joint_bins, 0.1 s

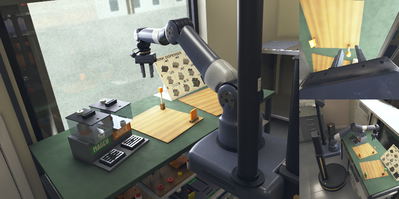R joints 10 62 28 0 91 57, 694 -106 251, 0 0 -100, 91 41 0, 39. Torso joints 586. Base. Camera -357 668 620, 75 -55 -37, -62 -77 -13

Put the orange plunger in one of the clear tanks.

134 135 120 128 129 116 89 128 128 128 128
